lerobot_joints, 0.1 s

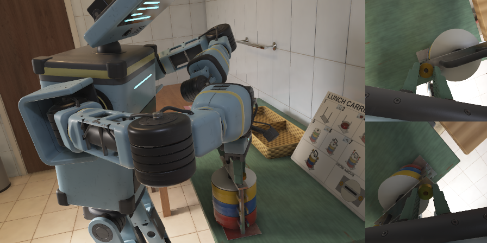R joints 103 41 -97 116 93 -86 -94, 379 -159 1056, 0 0 -100, -19 -98 0, 25. L joints 115 11 -106 123 78 -75 103, 329 -11 1059, 34 -5 -94, -20 -98 -2, 25. Torso joints 519. Base. Camera 397 -837 1482, -21 91 -36, 98 18 -11
{"right_j1.pos": 103.4, "right_j2.pos": 40.9, "right_j3.pos": -96.8, "right_j4.pos": 116.5, "right_j5.pos": 93.2, "right_j6.pos": -85.6, "right_j7.pos": -93.6, "right_grip.pos": 23, "left_j1.pos": 115.2, "left_j2.pos": 10.5, "left_j3.pos": -106.2, "left_j4.pos": 123.0, "left_j5.pos": 78.0, "left_j6.pos": -74.6, "left_j7.pos": 103.2, "left_grip.pos": 23, "t1.pos": 518.7, "forward.pos": 0.0, "left.pos": 0.0, "turn_left.pos": 0.0}

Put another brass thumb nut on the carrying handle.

{"right_j1.pos": 103.0, "right_j2.pos": 40.9, "right_j3.pos": -97.0, "right_j4.pos": 116.3, "right_j5.pos": 92.9, "right_j6.pos": -85.4, "right_j7.pos": -93.7, "right_grip.pos": 0, "left_j1.pos": 115.0, "left_j2.pos": 10.5, "left_j3.pos": -106.5, "left_j4.pos": 122.9, "left_j5.pos": 77.6, "left_j6.pos": -74.5, "left_j7.pos": 103.2, "left_grip.pos": 1, "t1.pos": 518.7, "forward.pos": 0.0, "left.pos": 0.2, "turn_left.pos": 0.0}
